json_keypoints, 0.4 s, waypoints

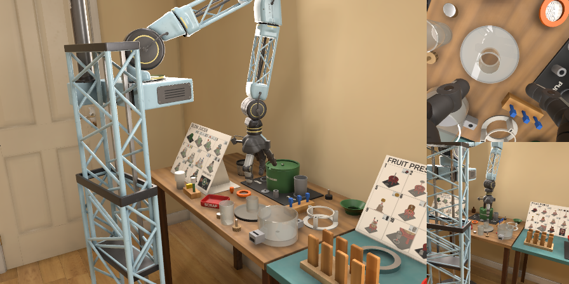R 440 -157 166, 3 2 -100, 96 28 3, 79, tips 0 -52 176, 30 124 157, 0 50 178, -30 124 157. Camera -668 -1169 707, 64 73 -25, 74 -67 -5
{"arm": {"points": [436.6, -159.0, 286.4, 392.6, -171.2, 164.8, 487.9, -143.0, 168.2], "thumb": [0.0, -52.4, 175.6], "index": [30.3, 124.5, 157.2], "middle": [0.0, 50.4, 177.7], "ring": [-30.3, 124.4, 157.2]}}

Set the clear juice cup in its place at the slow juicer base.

{"arm": {"points": [289.8, -136.2, 253.7, 248.8, -158.2, 132.3, 336.7, -110.7, 135.1], "thumb": [0.0, -52.3, 175.6], "index": [30.3, 124.6, 157.5], "middle": [0.0, 50.2, 177.7], "ring": [-30.3, 124.6, 157.5]}}
